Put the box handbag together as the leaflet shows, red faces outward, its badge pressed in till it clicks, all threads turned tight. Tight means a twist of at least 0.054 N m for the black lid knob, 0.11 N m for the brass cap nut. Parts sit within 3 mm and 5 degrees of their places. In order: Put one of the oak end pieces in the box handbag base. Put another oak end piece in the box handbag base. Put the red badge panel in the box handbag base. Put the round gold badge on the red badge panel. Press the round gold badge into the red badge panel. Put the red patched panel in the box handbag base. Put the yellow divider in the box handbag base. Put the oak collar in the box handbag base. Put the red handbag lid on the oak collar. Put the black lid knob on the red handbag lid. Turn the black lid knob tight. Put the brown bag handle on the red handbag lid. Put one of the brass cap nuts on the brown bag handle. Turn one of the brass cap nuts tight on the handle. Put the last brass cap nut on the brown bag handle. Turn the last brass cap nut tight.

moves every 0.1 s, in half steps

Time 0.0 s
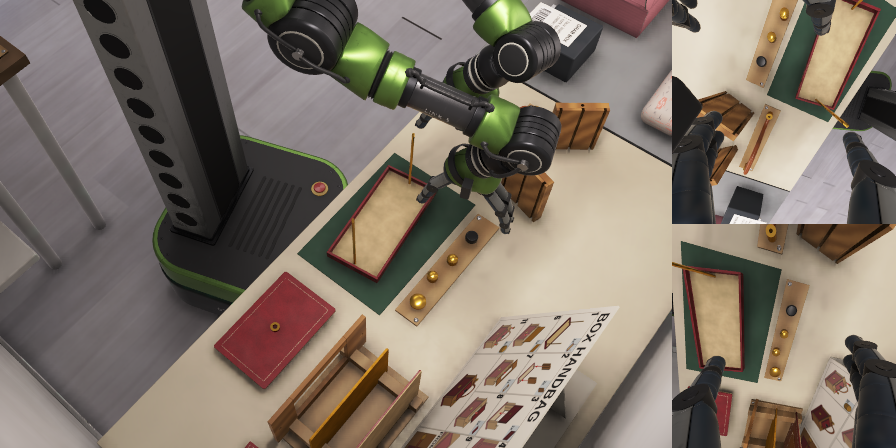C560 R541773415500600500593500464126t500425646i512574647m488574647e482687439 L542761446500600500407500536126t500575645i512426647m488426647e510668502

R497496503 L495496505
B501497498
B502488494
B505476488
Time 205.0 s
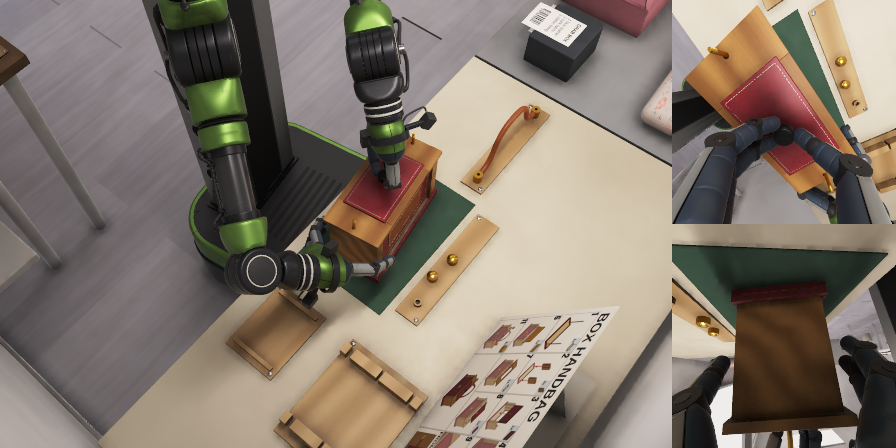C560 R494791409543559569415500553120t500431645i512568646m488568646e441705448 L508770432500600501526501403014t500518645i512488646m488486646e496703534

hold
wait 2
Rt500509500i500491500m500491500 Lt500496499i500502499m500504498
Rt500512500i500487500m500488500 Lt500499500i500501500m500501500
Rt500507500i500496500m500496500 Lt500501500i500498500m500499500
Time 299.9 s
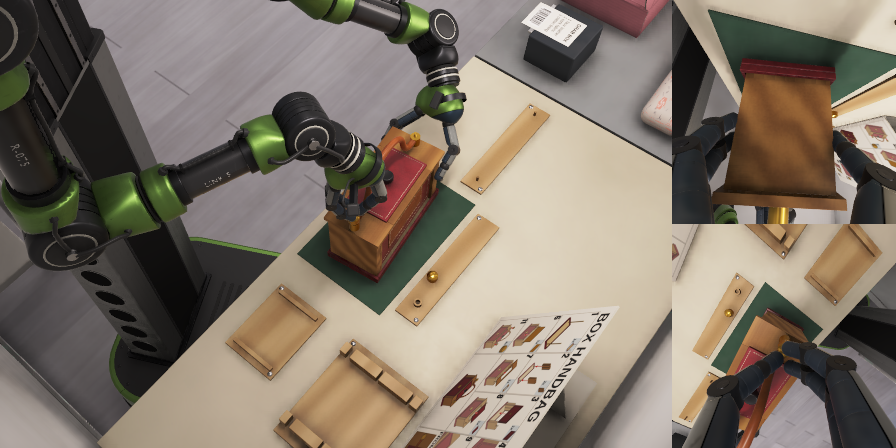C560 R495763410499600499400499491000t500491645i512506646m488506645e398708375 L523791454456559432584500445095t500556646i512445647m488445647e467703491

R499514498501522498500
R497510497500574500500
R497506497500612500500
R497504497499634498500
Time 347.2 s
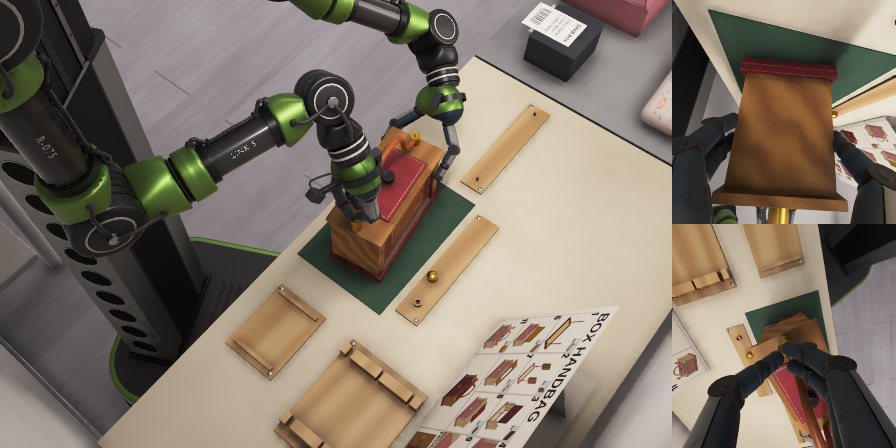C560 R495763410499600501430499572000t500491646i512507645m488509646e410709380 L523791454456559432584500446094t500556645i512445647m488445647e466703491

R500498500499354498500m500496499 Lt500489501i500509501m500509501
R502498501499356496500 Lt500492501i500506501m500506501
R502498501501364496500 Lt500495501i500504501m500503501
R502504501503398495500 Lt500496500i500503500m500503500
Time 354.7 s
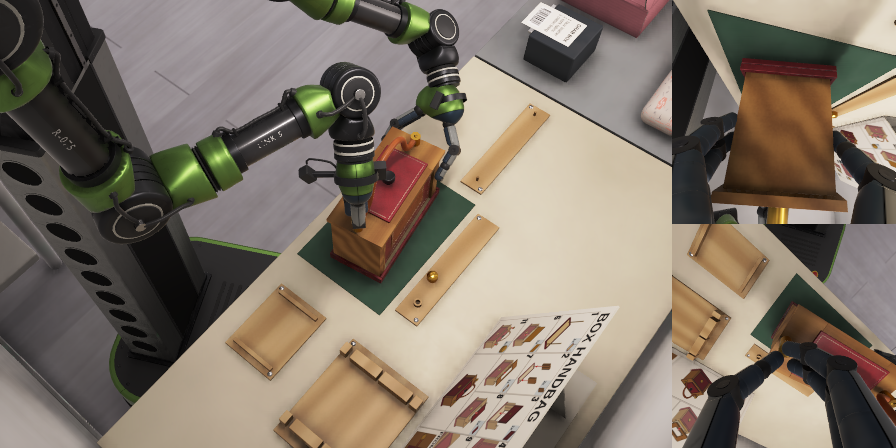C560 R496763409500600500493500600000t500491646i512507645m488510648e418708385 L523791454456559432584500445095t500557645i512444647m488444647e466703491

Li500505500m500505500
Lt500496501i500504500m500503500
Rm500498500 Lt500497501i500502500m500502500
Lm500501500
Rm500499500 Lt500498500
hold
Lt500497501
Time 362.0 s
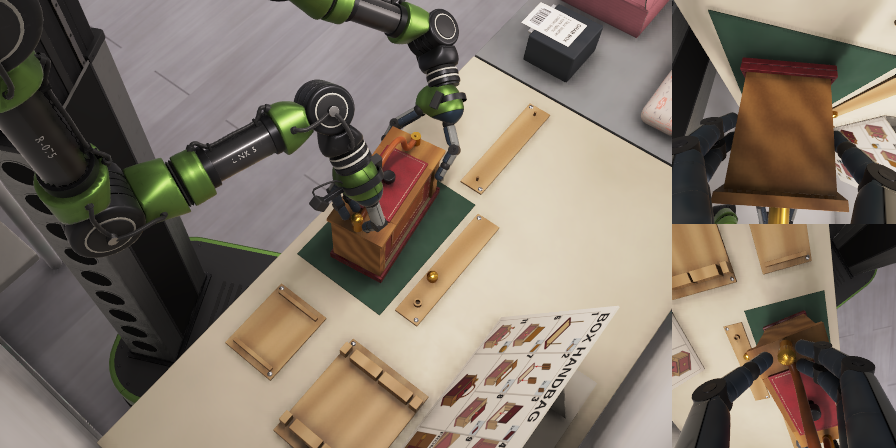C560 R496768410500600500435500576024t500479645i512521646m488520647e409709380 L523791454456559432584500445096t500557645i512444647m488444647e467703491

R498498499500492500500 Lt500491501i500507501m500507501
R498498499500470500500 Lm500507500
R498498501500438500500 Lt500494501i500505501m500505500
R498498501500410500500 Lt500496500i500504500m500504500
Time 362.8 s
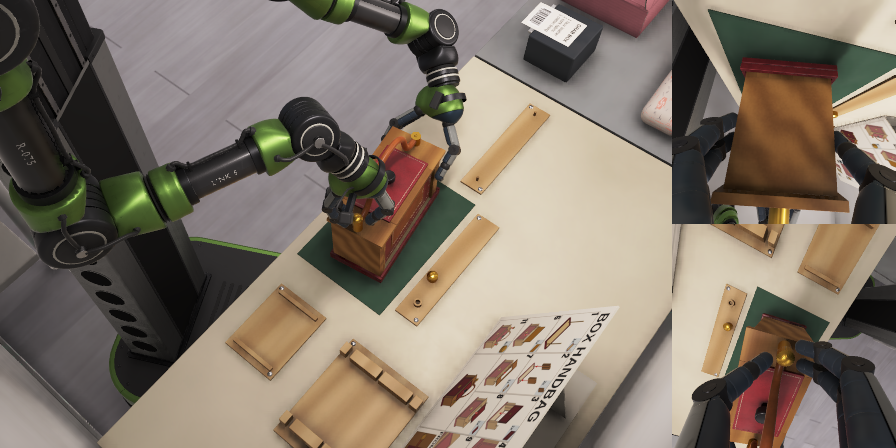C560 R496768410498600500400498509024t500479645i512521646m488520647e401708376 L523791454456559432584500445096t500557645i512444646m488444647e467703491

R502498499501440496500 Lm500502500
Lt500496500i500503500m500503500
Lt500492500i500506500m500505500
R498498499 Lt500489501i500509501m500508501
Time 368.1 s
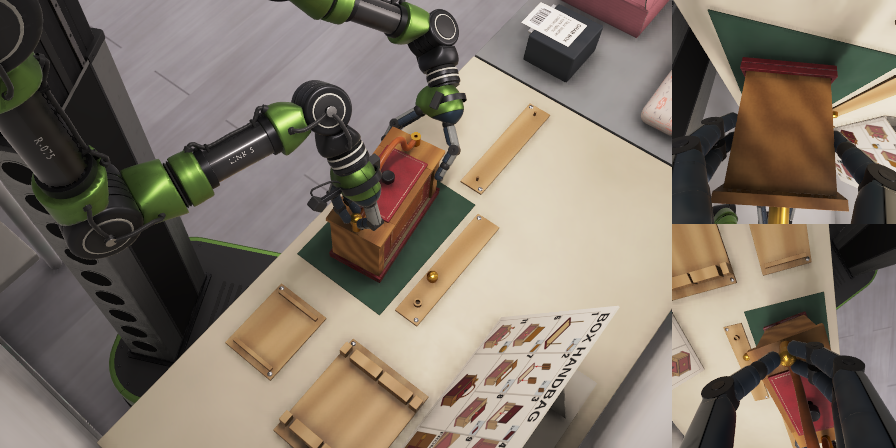C560 R496768409500600500434500575008t500488645i512512646m488514646e409709380 L523791454456559432584500445095t500557645i512445647m488445647e467703491

Lt500495501i500504500m500504500
Rt500508497i500495498m500493498 Lt500497501i500503500m500503500
Rt500499500i500499500m500499500 Li500502500m500502500
Rt500499500i500501500m500501500 Lt500498500
Rt500498500i500503500m500503500 Lt500497500i500503500
Rt500497500i500504500m500504500 Lt500495501i500504501m500504501
Rt500497500i500504500m500504500 Lm500503501
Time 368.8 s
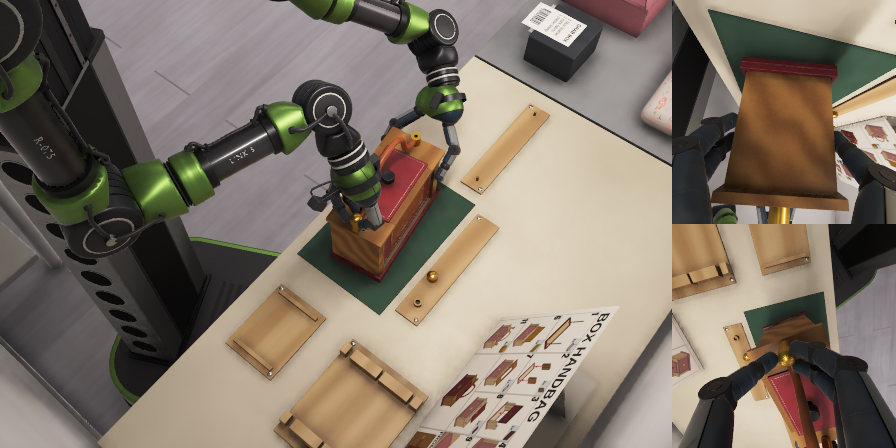C560 R496768410500600500434500575014t500485645i512515646m488517647e409709380 L523791454456559432584500445096t500557645i512444647m488444646e467703491

Rt500497500i500504500m500502500 Lt500496501i500503501
Ri500502500 Lt500495500i500505500m500504500
Rt500498500 Lt500492500i500508500m500507500
Rt500498500m500501500 Lt500488501i500510501m500510501
R498498499500498500500i500501501 Lt500490501i500508501m500508501
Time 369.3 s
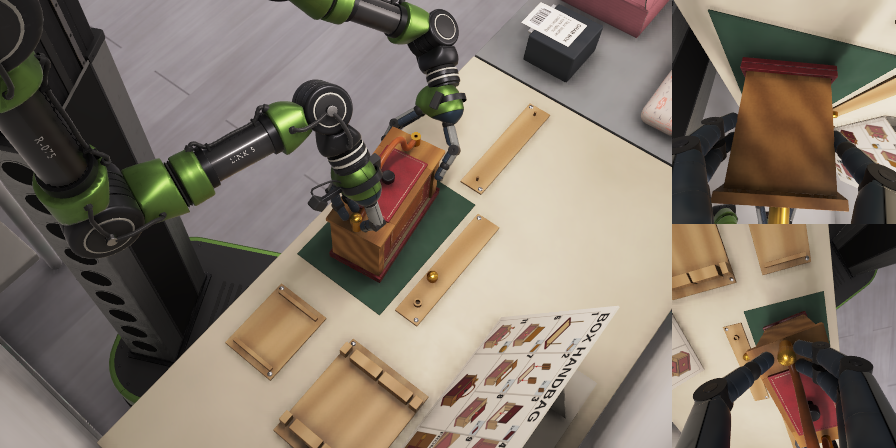C560 R496768410500600500434500575022t500480645i512519646m488520647e409709380 L523791454456559432584500445094t500556645i512445647m488445647e467703491

R498498499500492500500 Lt500493501i500506501m500505501
R498496499500470500500 Lt500495501i500504501m500504501
R498498501500438500500t500499500 Lt500496500i500504500m500503500
R498498501502410499500 Lm500504500
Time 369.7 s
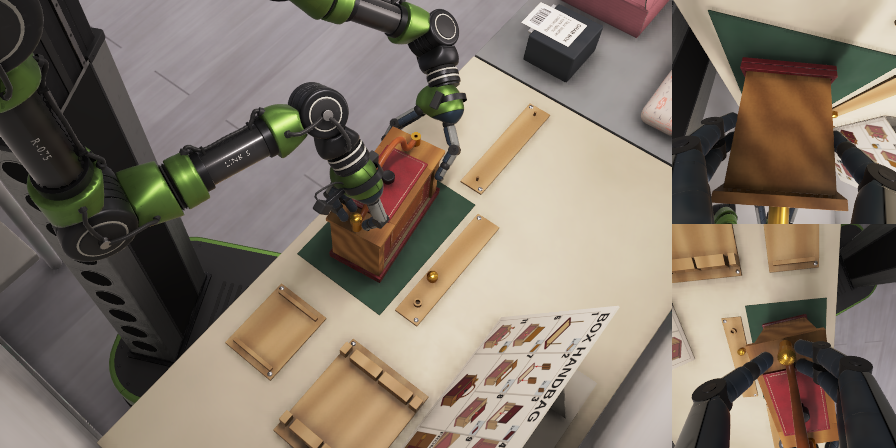C560 R496768410499600500420500560023t500479645i512520647m488520647e407709379 L523791454456559432584500445095t500557645i512444647m488444647e467703491

R498500501502394499500 Lt500493501i500507500m500506500
R498498501502388499500 Li500506500
R500498500501386498500 Lt500495501i500504501m500504501
R500498500501406496500 Lt500496501i500503501m500502501
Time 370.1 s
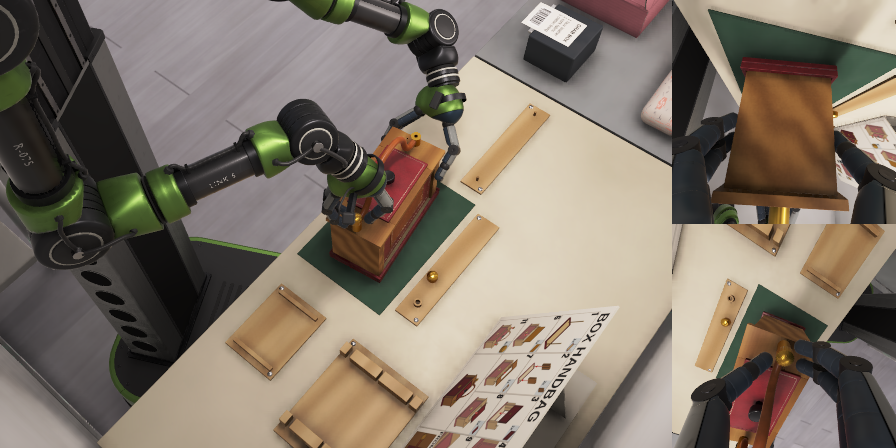C560 R496768410498600500400498502024t500479645i512520647m488520647e400708376 L523791454456559432584500445095t500557645i512444647m488445647e467703491

R502496499501440496500 Lt500497500i500502500m500502500
Lt500495500i500504500m500504500
Lt500492501i500507501m500507501
Lt500491501i500508501m500507501
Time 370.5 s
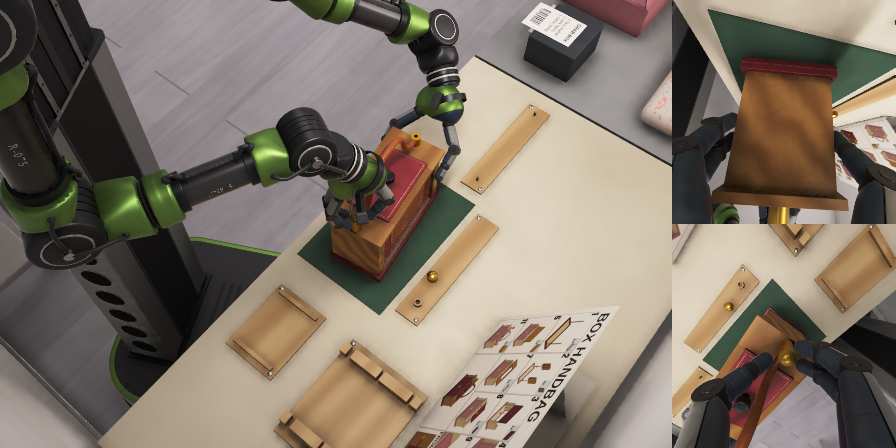C560 R496768410500600500401500483024t500479645i512520647m488520647e398708376 L523791454456559432584500445095t500556645i512444647m488445647e467703491

Lt500494501i500505501m500505501
Lt500496500i500504500m500504500
hold
Lt500495501i500505500
Lt500495501i500504500
Lt500496501i500503501m500503501
Lt500497500m500502500
hold
Lt500494500i500505500m500505500
Lt500493501i500506500
Rt500504500i500495500m500495500 Lt500495501i500505500
Lt500496501i500503501m500503501
Rt500504501i500494500m500495500 Lt500497501
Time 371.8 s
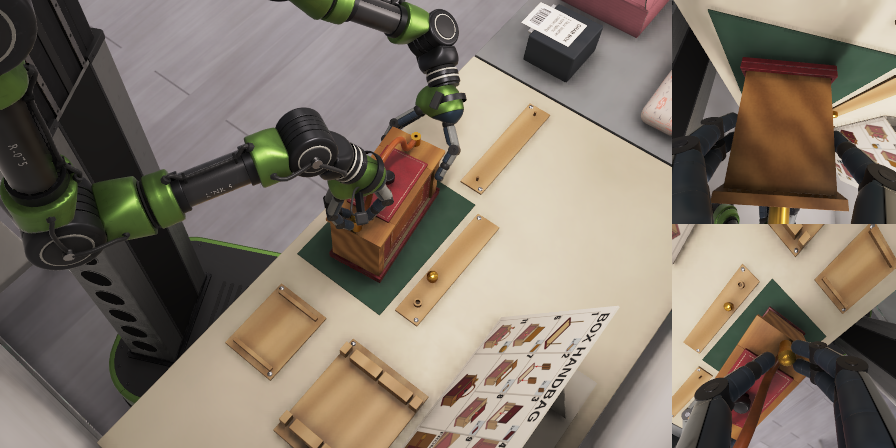C560 R496768410500600500401500483018t500482645i512517647m488517647e398708376 L523791454456559432584500445096t500557645i512444647m488445647e467703491

Rt500504501i500494500m500494500 Li500502500m500502500
Rt500505500i500497500m500499500 Lt500495500i500505500m500504500
Rt500506499i500500499 Lt500491501i500507501m500507501
Rt500504498i500496498m500496498 Lt500489501i500509501m500508501
Rt500509496i500490496m500489496 Lt500491501i500507501m500507501
Rt500514493i500485494m500485494 Lt500493501i500506501m500506501
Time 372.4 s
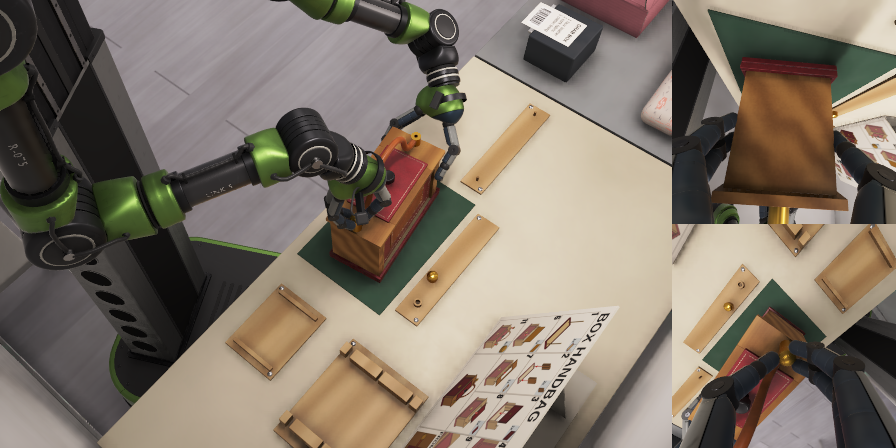C560 R496768410500600500401500483009t500487645i512513646m488515647e398708376 L523791454456559432584500445095t500556645i512444647m488445647e467703491

Rt500516493i500485495m500484494 Lt500494500i500505500m500505500
Li500506500
Ri500487495
Lt500494501i500505501
Lt500496501i500504501m500503501
Lt500497501i500503501
Li500502500m500502500
R498500501500504500500 Lt500495501i500505500m500504500
R496502499500528500500 Lt500491501i500508501m500507501
R494502500500554500500 Lt500490501m500508501
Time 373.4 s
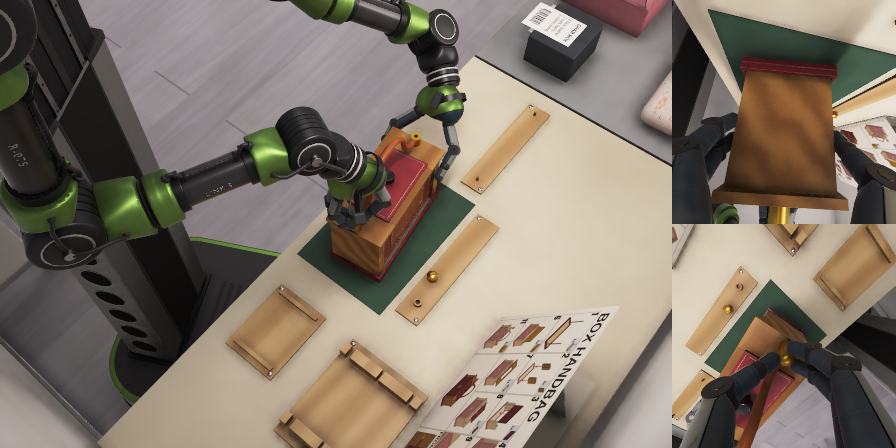C560 R496768410500600500400500491008t500487645i512511647m488514647e398708375 L523791454456559432584500445095t500557645i512445647m488445647e467703491

R494502500500576500500 Lt500491501m500507501
R496502499500586500500 Lt500492500i500507500
R496502499500592500500
R496502499498592499500
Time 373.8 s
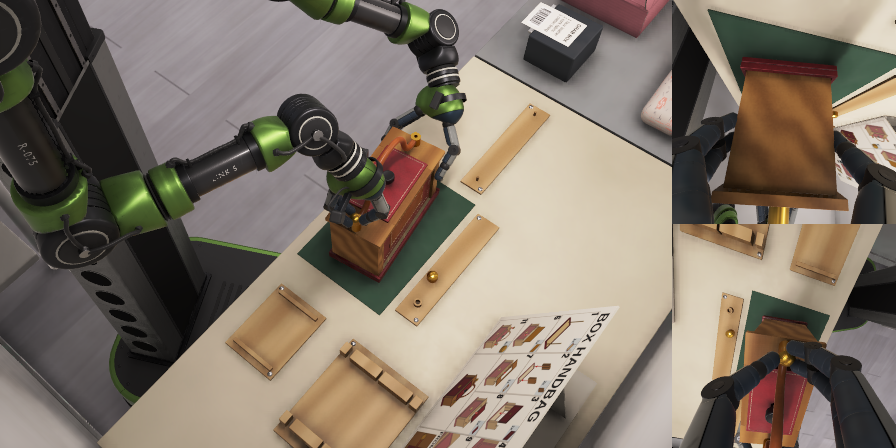C560 R495768410500600501407499537008t500487645i512511646m488514647e402709376 L523791454456559432584500445095t500556645i512445647m488445647e467703491

R498502499498592499500 Lt500494501i500505501m500505501
R498502499498588501500 Lt500495501i500504500m500504500
R498502499500564500500 Lt500497501i500503500m500503500
hold
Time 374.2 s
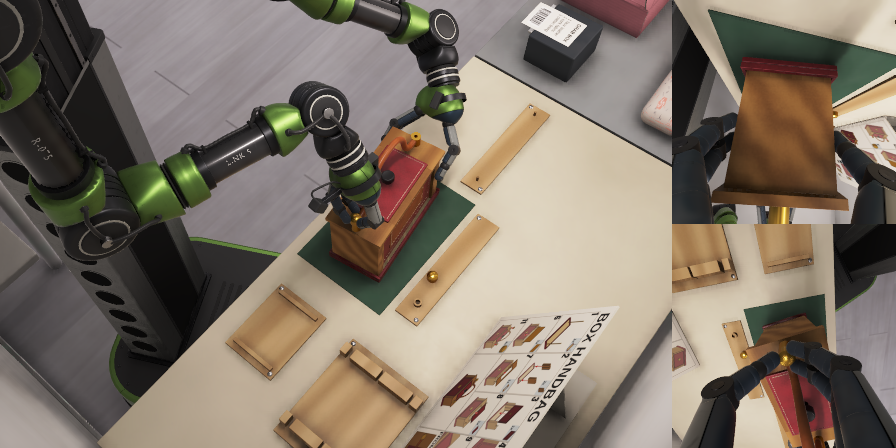C560 R495768410500600500432500573008t500487645i512511646m488514647e408709379 L523791454456559432584500445096t500557645i512444646m488445647e467703491

hold
Lt500495501i500504501
Lt500494501i500505501m500504501
hold
Rt500508497i500494498m500492498 Lt500492501i500507501m500506501
Rt500499500i500499500m500499500 Lt500490501i500508501m500508501
Rt500499500i500501500m500501500 Lt500489500i500509500m500509500
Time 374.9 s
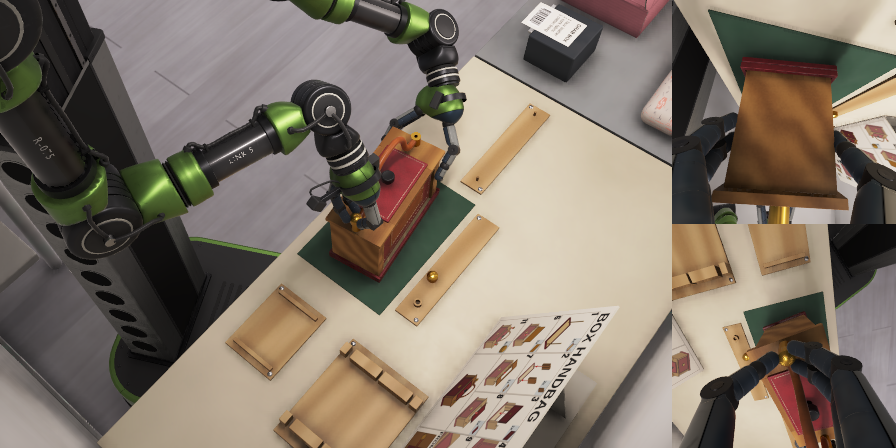C560 R495768410500600500434500575010t500486645i512512647m488514647e409709380 L523791454456559432584500445095t500557646i512445647m488445647e467703491

Rt500498500i500503500m500503500
Rt500497500i500504500m500504500
Rt500494500i500507500m500505500 Lt500491501i500507501m500506501
Ri500507500 Lt500494501i500505501m500505501
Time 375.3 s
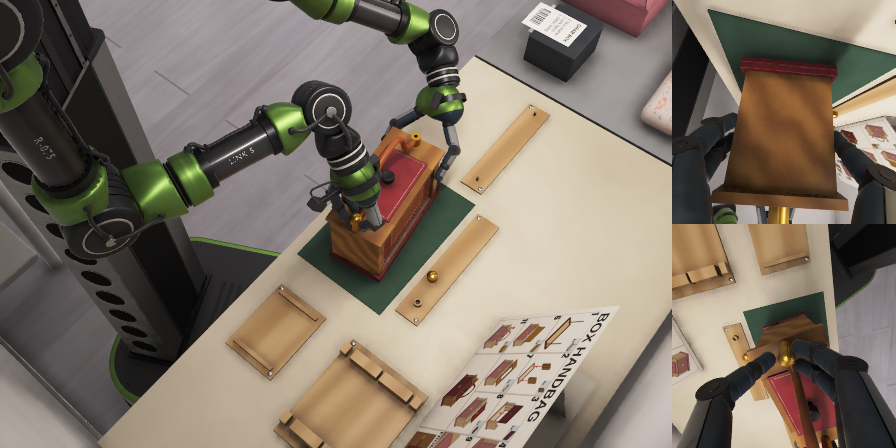C560 R495768410500600500434500575020t500481645i512518647m488519647e409709380 L523791454456559432584500445095t500556645i512444647m488445647e467703491

Rt500497500i500504500 Lt500496501i500504501m500504501
Rm500500499 Lt500497500i500503500m500503500
Li500504500
R498498499500498500500 Lt500494501i500506501m500505501
R498498501500492500500 Li500505501
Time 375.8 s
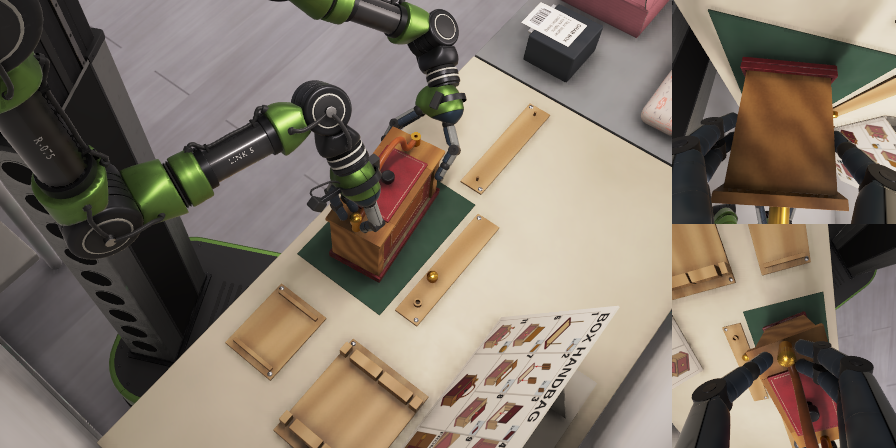C560 R495768410500600500434500575023t500479645i512520647m488520646e409709380 L523791454456559432584500445095t500557645i512444647m488445647e467703491

R498496501500470500500 Lt500496501i500504500m500503500
R498498501500438500500 Lt500495500m500504500
R498498501500410500500 Lt500492500i500507500m500506500
R498498501500394500500 Lt500492501i500507501
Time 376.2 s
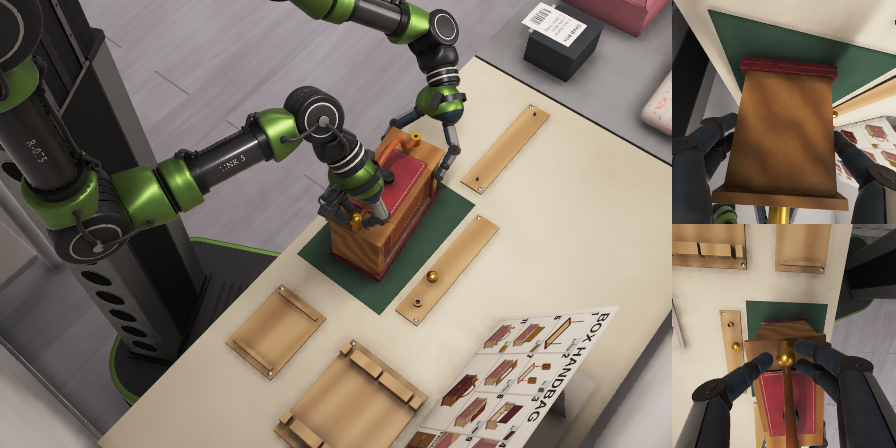C560 R495768410499600500412499548023t500479645i512520647m488520646e405709378 L523791454456559432584500445095t500557645i512445646m488445647e467703491

R498498501501388498500 Lt500494501i500505501m500505500
R500498500501386498500 Lt500496501i500504501m500503501
R500498500501404496500 Lt500497501i500503501
R502498499501440496500 Li500503500m500502500
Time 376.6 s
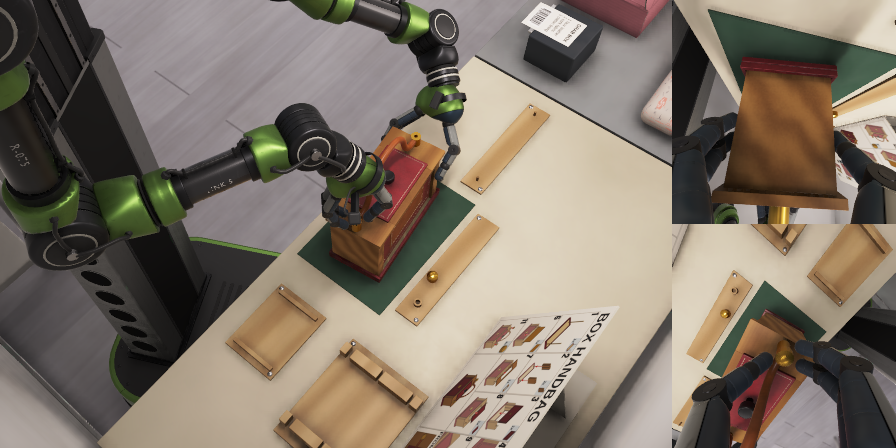C560 R495768410499600500401499490023t500479645i512520647m488520646e399708375 L523791454456559432584500445096t500557645i512444647m488444647e467703491

Lt500495500i500505500m500504500
Lt500491500i500508500m500507500
R498498499 Lt500488501i500510501m500509501
Lt500491501i500508501m500507501
Lt500495501i500505501m500504501
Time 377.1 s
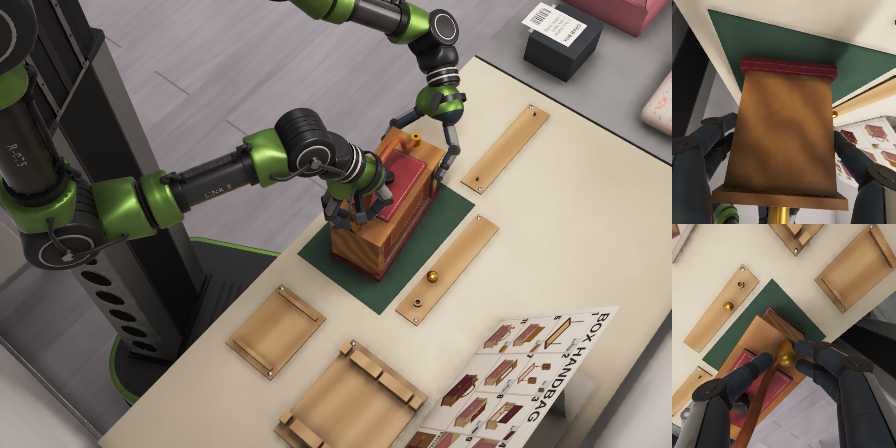C560 R496768410500600500401500483023t500479645i512520647m488520646e398708375 L523791454456559432584500445095t500557645i512445647m488445647e467703491

Lt500496501i500504501
Lt500497500i500503500m500503500
Lt500495500i500505500m500504500
Lt500492501i500507501m500506501
hold
Lt500495501i500505501m500504501
Lm500504500
Lt500493501i500506501m500506500
Rt500505500i500495500m500496500 Lt500491500i500508500m500507500
Lt500491501
Ri500495500m500496500
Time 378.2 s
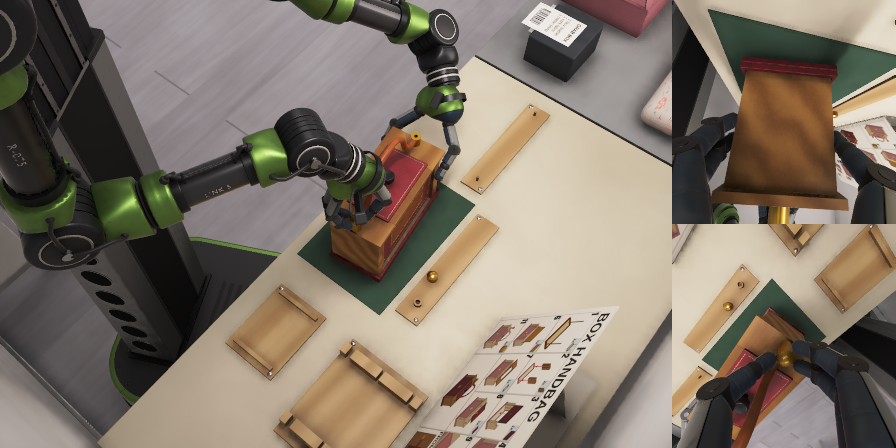C560 R496768410500600500401500483016t500483645i512516647m488517646e398708375 L523791454456559432584500445095t500557645i512445647m488445647e467703491

Rt500505500i500494500m500496500 Lt500494501i500505501m500505501
Ri500494500m500496500 Lt500495501i500504501m500504501
Rt500499500i500494500m500501500 Lt500497500i500503500m500503500
Rt500504498i500497498m500497499 Lt500495500i500505500m500504500
Rt500511495i500493496m500492497 Lt500492501i500507501m500506501
Rt500513495i500492496m500491497 Lt500493501i500506501m500505501
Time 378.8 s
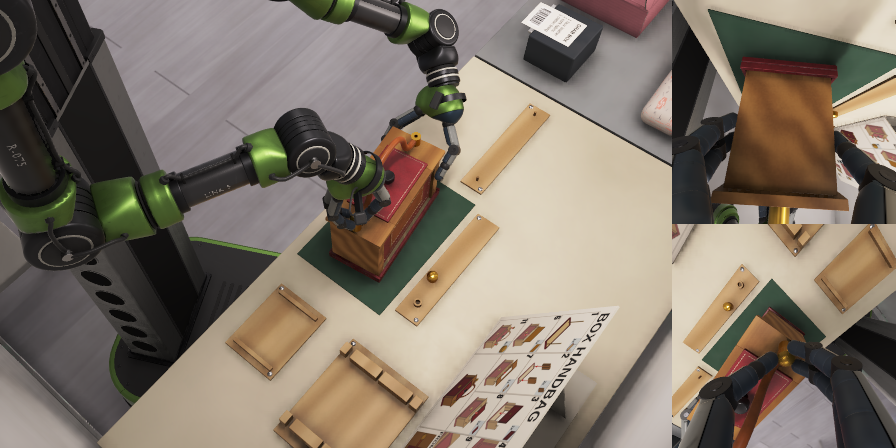C560 R496768410500600500401500483009t500487645i512512646m488515646e398708375 L523791454456559432584500445095t500557645i512444647m488445647e467703491

Rm500491497 Lt500495501i500504501m500504501
Lt500496500m500503500
Ri500492497 Li500505500m500504500
Rm500490497 Lt500493501i500507501m500506501
Rm500490496 Lt500494501i500506500m500505500
Rt500511495i500491496 Lt500495501i500504500m500504500
Rt500512495m500489496 Lm500503500
R496500501500504500500 Lt500497500i500503500
R496500501500528500500 Lm500502500
R496500501500554500500t500513494i500491496
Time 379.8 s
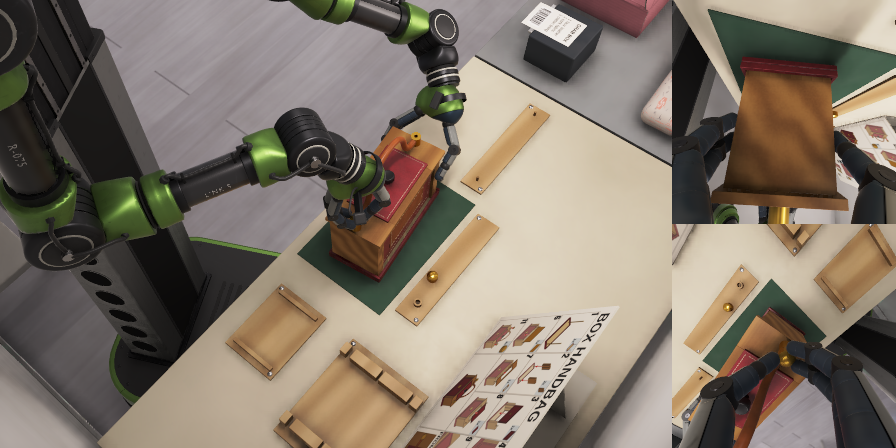C560 R496768410500600500401500487009t500487645i512511646m488514646e398708375 L523791454456559432584500445096t500557645i512444646m488444646e467703491

R496500499500576500500t500514494i500490496m500488495 Lt500498501i500502501
R498500499500588500500t500515494i500489496m500487495
R498500499500592500500 Lm500502500
R498500499500592500500 Lt500496500i500504500m500503500
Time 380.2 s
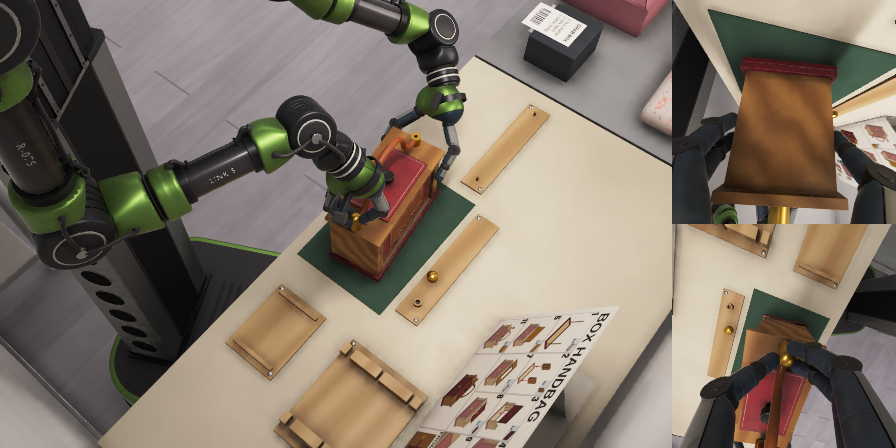C560 R495768410500600500405499531008t500487645i512511646m488514646e402709376 L523791454456559432584500445096t500558645i512444647m488444646e467703491

R498502499498592501500 Lt500492501i500507501m500506501
R498502499498588501500 Lt500489501i500509501m500509501
R500500500498564499500 Lt500490501i500508501m500507501
R500500500 Lt500492501i500506501m500506501
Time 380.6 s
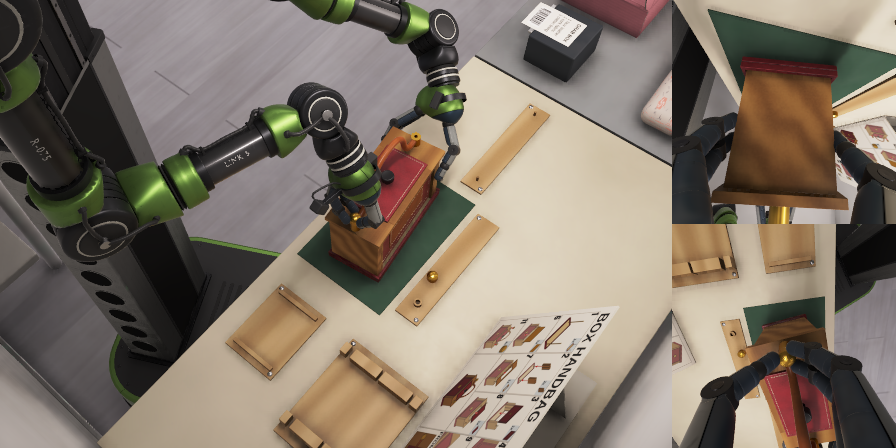C560 R495768410500600500430500571008t500487645i512511646m488514646e408709379 L523791454456559432584500445095t500556645i512445647m488445647e467703491

Lt500493500i500505500
R500500500500506500500 Lt500494500m500505500
Li500506500
Lt500494501i500505501
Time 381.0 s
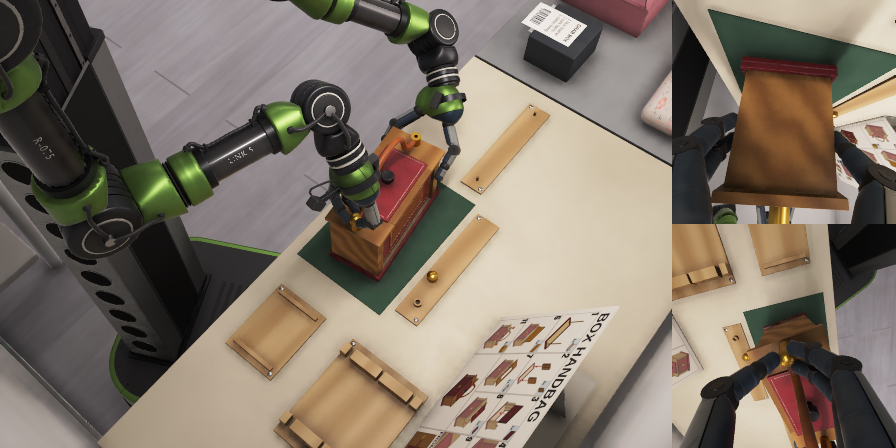C560 R495768410500600500434500575008t500487645i512511646m488514646e409709380 L523791454456559432584500445095t500557645i512445647m488445647e467703491

Lt500495501i500503501m500503501
Rt500507497i500495498m500493498 Lt500497501m500502501
Rt500501500i500499500m500499500 Lt500498501i500502500
Rt500499500i500501500m500501500 Lt500495500i500504500m500504500
Rt500497500i500502500m500503500 Lt500491500i500507500m500507500
Rt500497500i500504500m500504500 Lt500487501i500510501m500510501
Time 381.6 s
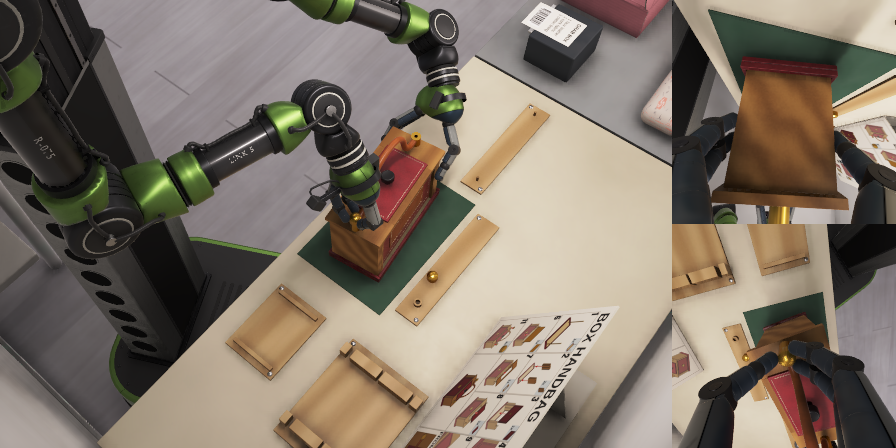C560 R495768410500600500434500576013t500485645i512514646m488517647e409709380 L523791454456559432584500445095t500557645i512445647m488445647e467703491

R498500501t500495500i500507500m500505500 Lt500489501i500508501m500508501
Ri500507500m500503500 Lt500492501i500506501m500506501
Rt500497500i500505500m500501500 Lt500495501i500505501m500505501
Ri500502500 Lt500497500i500504500m500504500
